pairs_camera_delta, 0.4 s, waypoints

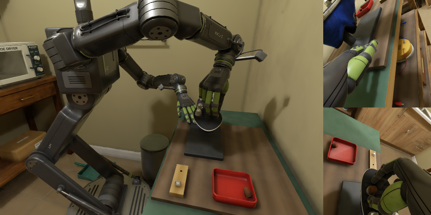R 178 9 579, 1 93 38, -63 30 -72, 25, tips 15 27 124, 23 67 125, 6 67 125, -10 40 66, -22 39 59. L 113 66 897, 6 97 24, -26 -21 94, 29, tips 56 -104 74, 26 -141 100, 5 -154 101, -18 -145 97, -40 -123 85. Base. Camera 400, -2 -92 -38

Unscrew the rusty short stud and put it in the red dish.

R: position x=+1 y=+3 z=+1 rotation rx=+0.2 ry=+9.8 rz=+4.2 grip=+1 thumb thumb_x=+0 thumb_y=+0 thumb_z=+0 index index_x=+0 index_y=+0 index_z=+0 middle middle_x=+0 middle_y=+0 middle_z=+0 ring ring_x=+0 ring_y=+0 ring_z=+0 little little_x=+1 little_y=+0 little_z=-1 | L: position x=-4 y=+10 z=+8 rotation rx=+3.8 ry=-0.7 rz=+1.9 grip=-15 index index_x=+0 index_y=-3 index_z=-3 middle middle_x=+1 middle_y=+25 middle_z=+20 ring ring_x=+0 ring_y=+0 ring_z=+0 little little_x=+0 little_y=+0 little_z=+0 | base forward=+0 left=+0 turn_left=+0.0
